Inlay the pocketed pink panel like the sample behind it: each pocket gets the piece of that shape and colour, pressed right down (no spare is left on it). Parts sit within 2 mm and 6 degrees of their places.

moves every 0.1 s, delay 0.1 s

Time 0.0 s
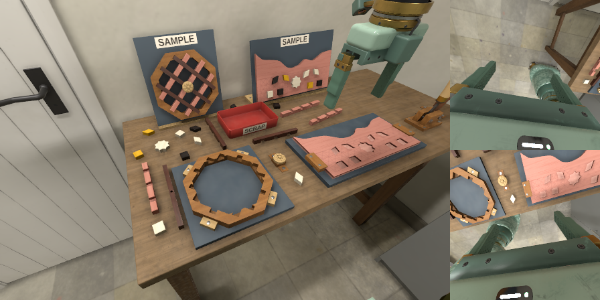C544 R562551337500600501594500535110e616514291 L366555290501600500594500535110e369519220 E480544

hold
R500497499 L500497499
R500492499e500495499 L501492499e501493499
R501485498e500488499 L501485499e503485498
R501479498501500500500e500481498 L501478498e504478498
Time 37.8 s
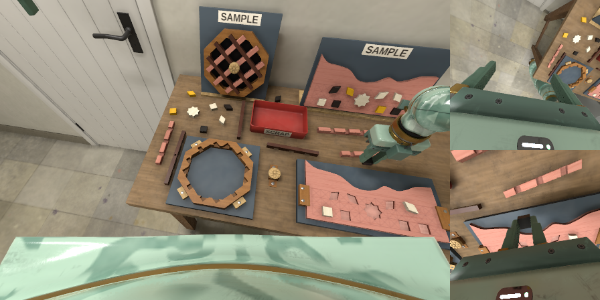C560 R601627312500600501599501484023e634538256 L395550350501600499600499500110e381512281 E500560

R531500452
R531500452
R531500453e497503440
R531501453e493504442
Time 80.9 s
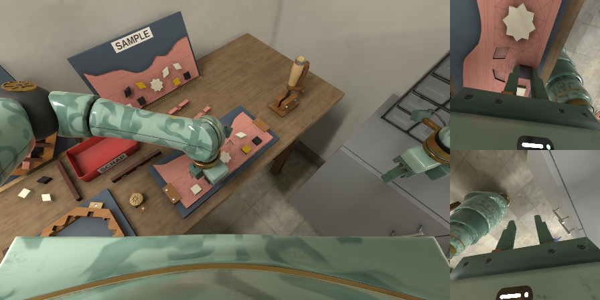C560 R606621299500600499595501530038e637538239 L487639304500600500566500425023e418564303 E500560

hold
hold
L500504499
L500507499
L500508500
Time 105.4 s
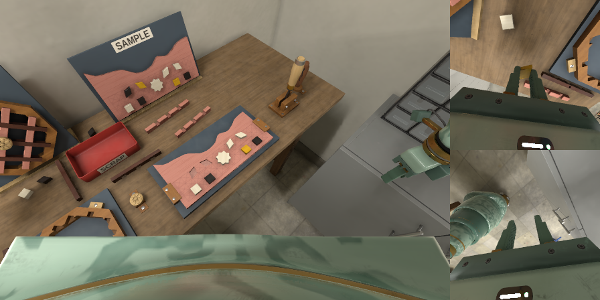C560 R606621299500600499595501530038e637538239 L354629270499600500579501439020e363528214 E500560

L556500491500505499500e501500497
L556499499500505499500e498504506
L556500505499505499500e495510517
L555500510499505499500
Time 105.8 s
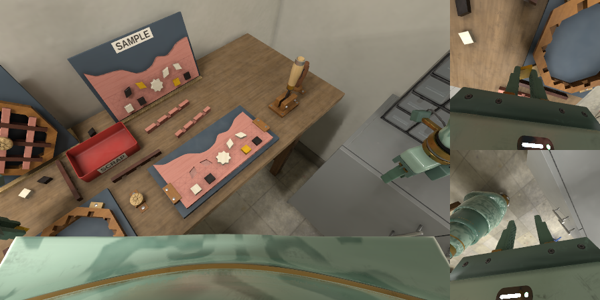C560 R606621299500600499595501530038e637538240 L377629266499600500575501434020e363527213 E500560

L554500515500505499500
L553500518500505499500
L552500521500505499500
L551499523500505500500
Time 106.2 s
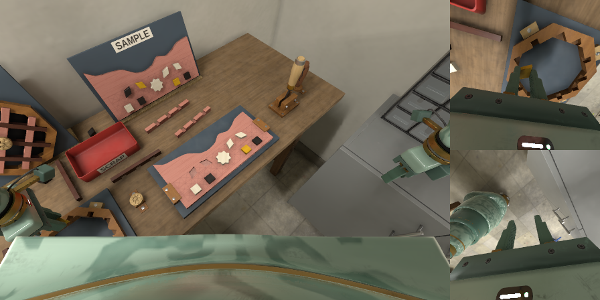C560 R606621299500600499595501530038e637538239 L400629272500600500570500428020e360534227 E500560

L551499524500504500500
L550499525501504500500
L549499526501505499500e519522560
L549499527500505499500
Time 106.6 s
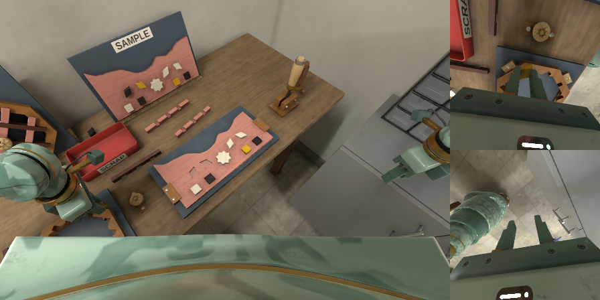C560 R606621299500600499595501530038e637538239 L421629282499600500565500424020e363546251 E500560

L548499528500505500500
L549500527500505500500
L548499527500505500500
L548499527500505500500
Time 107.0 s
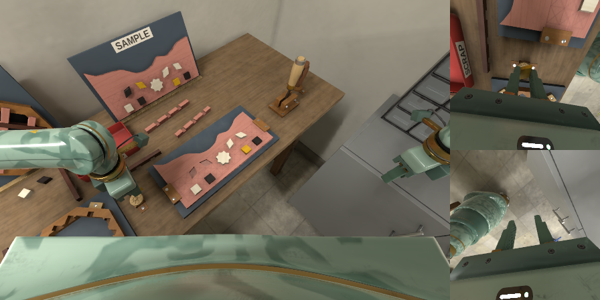C560 R606621299500600499595501530038e637538239 L442629293500600500559500419020e375553275 E500560

L549499527501505499500
L549499528501505499500
L548500527500505499500
L548501527500505500500
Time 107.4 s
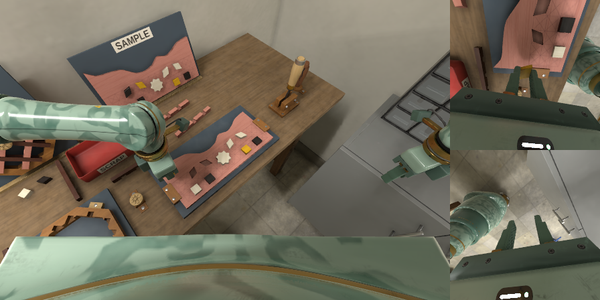C560 R606621299500600499595501530038e637538239 L462629305500600500553500415020e393557293 E500560

L545503525501505500500
L539507522501504499500
L525515515501503499500
L511519507
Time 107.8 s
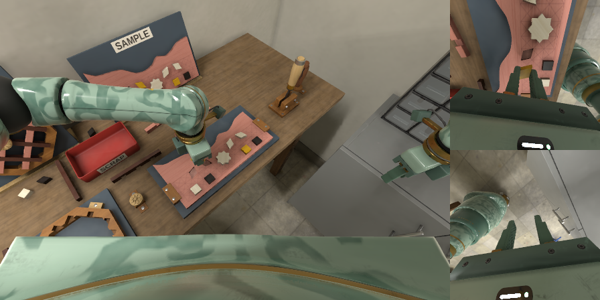C560 R606621299500600499595501530038e637538239 L481630315499600500547500412020e412559302 E500560

L502513502
L500505500
hold
hold
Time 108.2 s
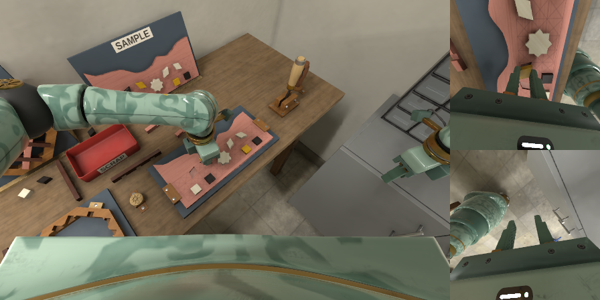C560 R606621299500600499595501530038e637538239 L484636318500600500546500411020e416563303 E500560

L499503499
L498506499
L498507499
L499505499
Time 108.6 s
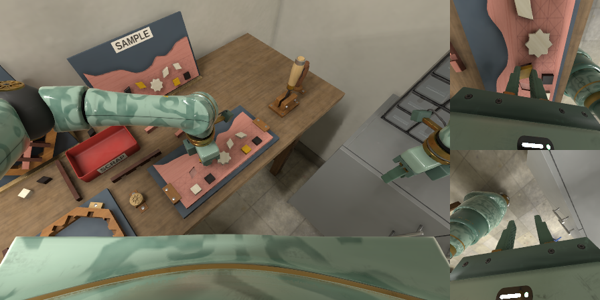C560 R606621299500600499595501530038e637538239 L484637317500600500546500411020e416563302 E500560

L500504500
L500504500
L500504500
L500504500
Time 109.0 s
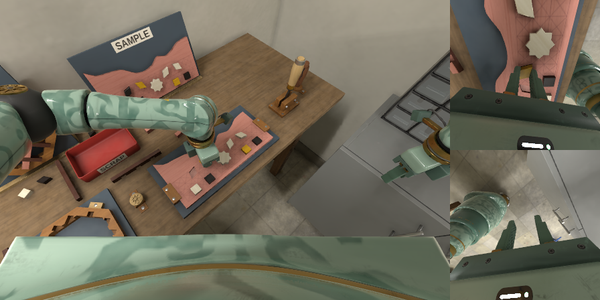C560 R606621299500600499595501530038e637538239 L483639317500600500546500411020e416565302 E500560

hold
hold
hold
L500505500
L500507500
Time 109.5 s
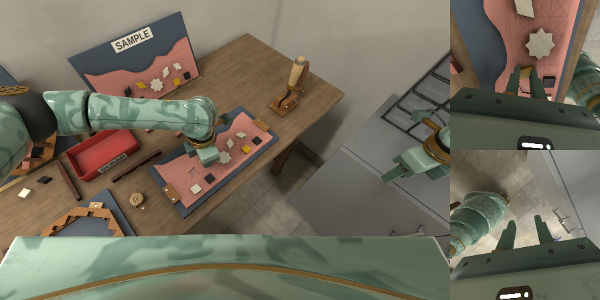C560 R606621299500600499595501530038e637538239 L484640318500600500546500411020e416565302 E500560

L499509500
L499509500
L499509500
hold
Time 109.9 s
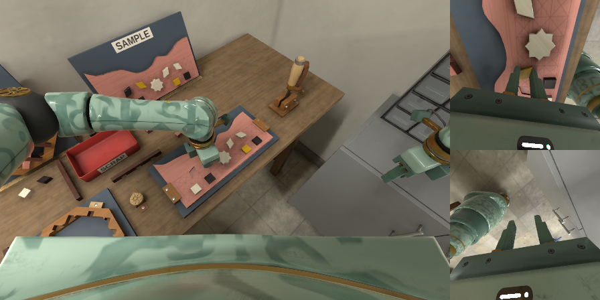C560 R606621299500600499595501530038e637538240 L484641318500600501546500411020e416566302 E500560

hold
L499504500
L499501501500500500510
L499500501500500500507
L500499500
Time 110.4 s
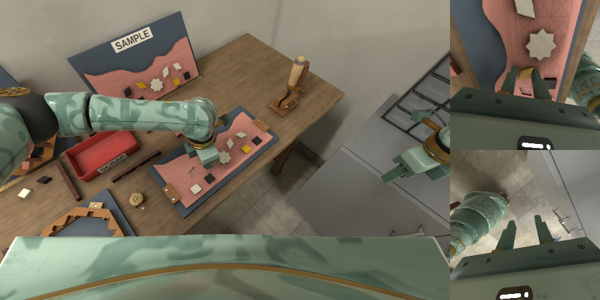C560 R606621299500600499595501530038e637538239 L483641318500600501546500411030e416566301 E500560

hold
L500498499
L499490500500497500500
L497481500500494499500
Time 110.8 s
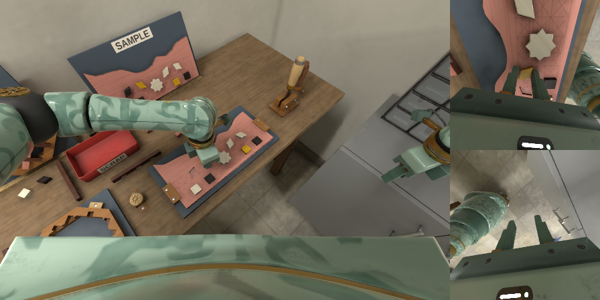C560 R606621299500600499595501530038e637538239 L483640318500600501546500411027e416565301 E500560

L490479498501490498500
L483482497502486497500
L478487497502484497500
L475491497502484497500
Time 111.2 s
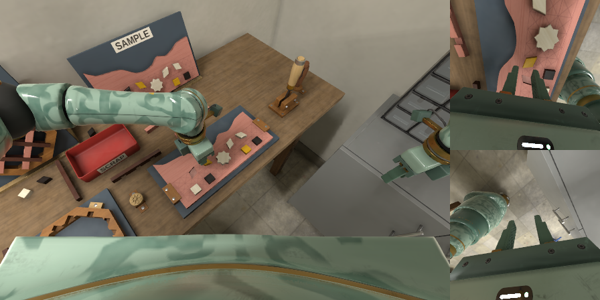C560 R606621299499600499595501530038e637538239 L479632317503600503560501420027e410561301 E500560

L473496497502484498500
L473498496502484498500
L473499496502483498500
L473499497502483498500
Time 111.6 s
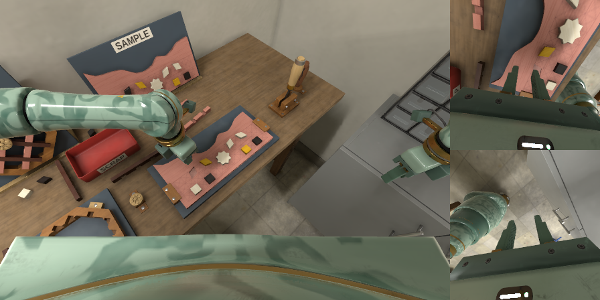C560 R606621299499600499595501530038e637538239 L469630316505600507575501434027e398559296 E500560

L473500497502484498500
L472500497503484498503
L472500497503484498500
L472500497503484499500
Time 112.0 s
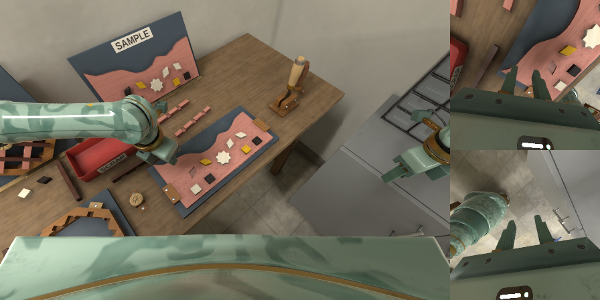C560 R606621299499600499595501530038e637538239 L456630315506599513590500457030e388558288 E500560

L472499497503484499500
L472500496503484499500
L472500496503484499500
L472500497504484500500
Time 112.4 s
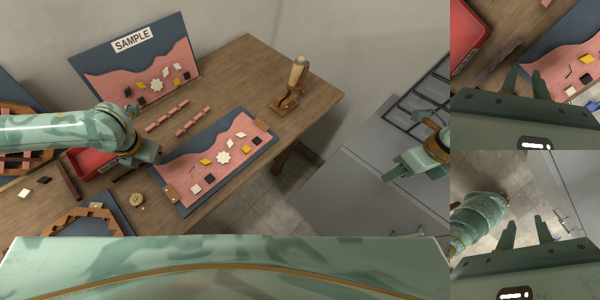C560 R606621299499600499595501530038e637538239 L444630313504598518598500479030e379556279 E500560

L472499497504484500500
L472500497503484500500
L472500497503483500500
L471500496503483500500
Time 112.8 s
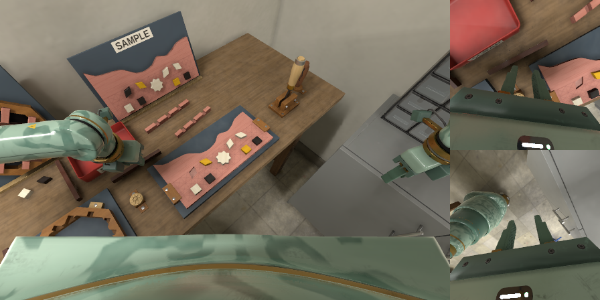C560 R606621299499600499595501530038e637538239 L433630312499597523600500503030e372554270 E500560

L471499496504484501500
L471499497504484501500
L471500497503484501500
L471500496503484501500
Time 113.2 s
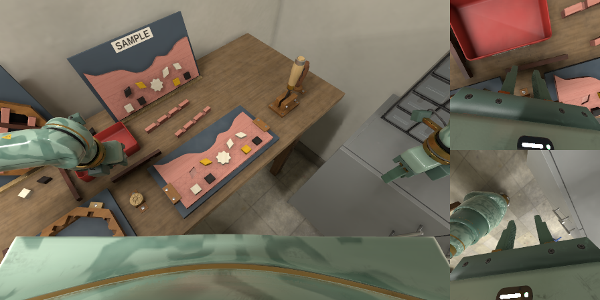C560 R606621299499600499595501530038e637538239 L421630311492596528596500526030e368552262 E500560

L471499496503484501500
L471499496503484502500
L471499496503483502500
L471500496503483502500
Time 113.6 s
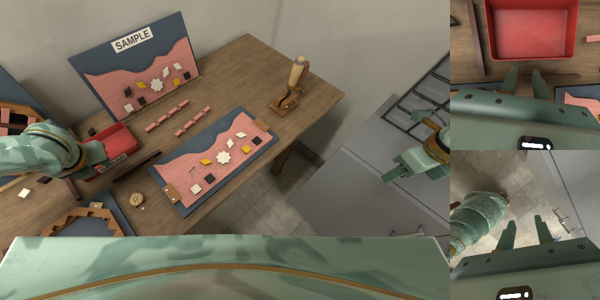C560 R606621299500600499595501530038e637538239 L408630309484594529588501548030e365549255 E500560

L471500496503484502500
L471500496503484502500
L471499495503484502500
L471499495502484503500
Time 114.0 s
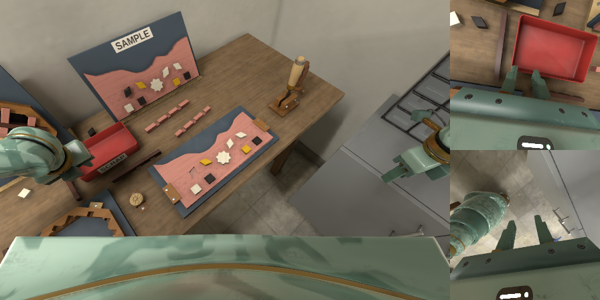C560 R606621299500600499595501530038e637538239 L396630307474592528574500568030e363546250 E500560

L471499495502484503500
L470500495502483503500
L471500495502484503500
L471499495502484503500
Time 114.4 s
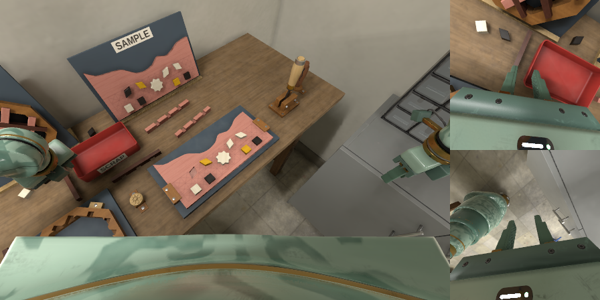C560 R606621299500600499595501530038e637538239 L385630305465591524558500581030e362544246 E500560

L471499495502484503500
L471499494501484503500
L471500494501484503500
L472501495501484504500
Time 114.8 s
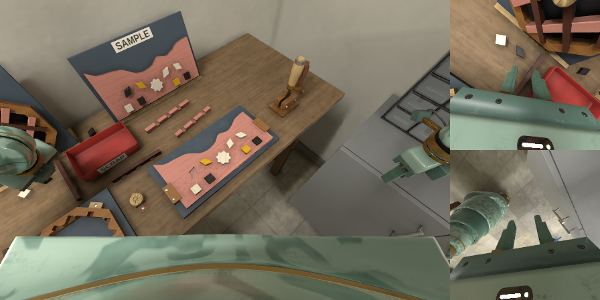C560 R606621299500600499595501530038e637538239 L372629303456588516535500594030e361543244 E500560

L477509498501488503500
L484516502500494502500
L490518504500498501500
L494515505500499500500
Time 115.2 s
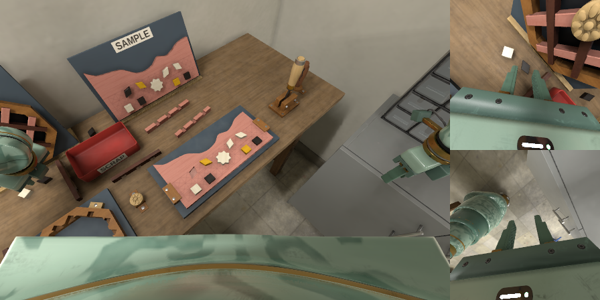C560 R606621299500600499595501530038e637538239 L363634303451586510521501598030e362544245 E500560

L497509503
hold
hold
hold
L498506500e500499502
